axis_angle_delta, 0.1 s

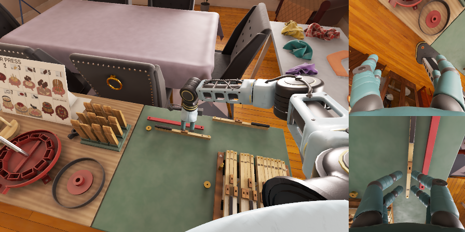R 495 -267 87, -1 0 -100, 83 -55 -1, 16, tips 19 -16 131, 19 16 131, -19 16 131, -19 -16 131. L 339 408 371, 0 0 -100, 0 -100 0, 112, tips 19 66 131, 19 -66 131, -19 -66 131, -19 66 131. Base. Camera 122 -30 729, 56 -25 -79, -41 -91 0

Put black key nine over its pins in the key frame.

right position: 1.5 0.6 -2.6; rotation: -0.13 -0.23 -0.96 3.6; gripper: 1.6; index: 0.0 0.0 0.0; middle: 0.0 0.0 0.0; ring: 0.0 0.1 0.0
left position: 0.0 0.0 0.0
base: 0.0 0.0 0.0
